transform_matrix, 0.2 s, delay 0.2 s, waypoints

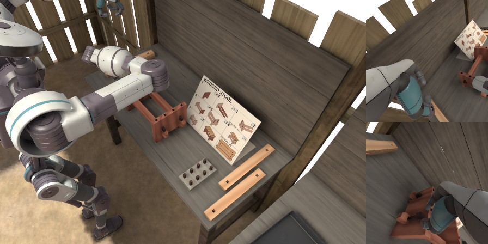R 510 171 190, 4 -41 -91, 100 -6 7, 15, tips 21 33 153, 23 83 155, 9 54 85. L 602 387 471, 0 0 -100, -91 42 0, 19, tips 24 -30 133, 25 -85 135, 9 -54 92. Base. Camera 52 -949 1323, 37 48 -79, 79 -62 0
right matrix: 0.086 0.996 0.035 0.510 0.909 -0.064 -0.412 0.171 -0.408 0.067 -0.910 0.190; gripper: 0.015; thumb: 0.021 0.033 0.153; index: 0.023 0.083 0.155; middle: 0.009 0.054 0.085
left matrix: -0.422 -0.907 -0.001 0.602 -0.907 0.422 -0.002 0.387 0.003 0.000 -1.000 0.471; gripper: 0.019; thumb: 0.024 -0.030 0.133; index: 0.025 -0.085 0.135; middle: 0.009 -0.054 0.092
base: 0.000 0.000 0.000

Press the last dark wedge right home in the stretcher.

right matrix: -0.005 1.000 0.008 0.488 0.893 0.008 -0.449 0.169 -0.449 0.005 -0.893 0.192; gripper: 0.016; index: 0.022 0.084 0.154; middle: 0.009 0.054 0.093
left matrix: -0.425 -0.905 0.003 0.602 -0.905 0.425 -0.003 0.386 0.002 -0.004 -1.000 0.469; index: 0.026 -0.086 0.135
base: 0.000 -0.001 0.000
